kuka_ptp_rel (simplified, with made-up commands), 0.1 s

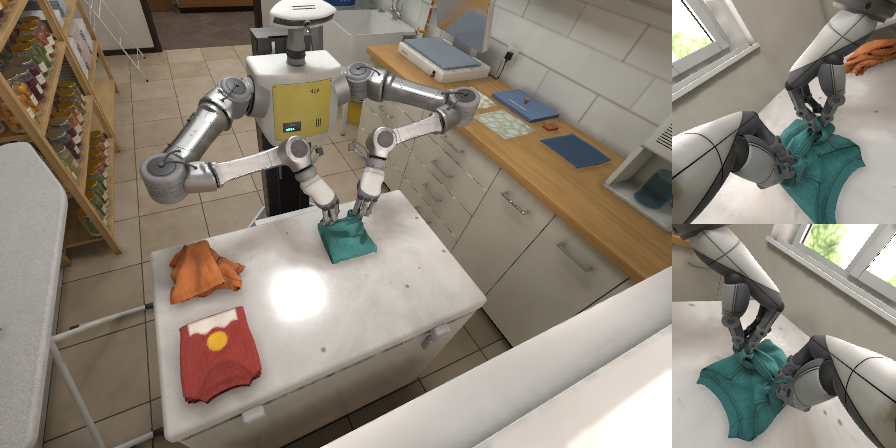R joints 69 56 -72 143 38 -79 89, 521 -63 93, 5 12 -99, 95 30 8, 0, tips 19 51 132, 26 62 137, 6 60 137, -11 52 131. L joints 80 59 -85 138 41 -58 82, 534 37 95, 2 -14 -99, -85 52 -9, 0, tips 17 -43 135, 26 -56 136, 6 -52 136, -11 -51 131. Torso joints 635. Base. Camera 1129 -381 829, -58 33 -74, 41 91 9

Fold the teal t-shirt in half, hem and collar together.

R: PTP_REL {A1 -0.56, A2 -0.20, A3 -0.21, A4 -0.13, A5 -0.72, A6 0.04, A7 -0.08}
R: GRIP(0.5)
L: PTP_REL {A1 -0.39, A2 -0.19, A3 -0.43, A4 -0.16, A5 -0.82, A6 0.15, A7 0.22}
SET_torso({t1 4.0})
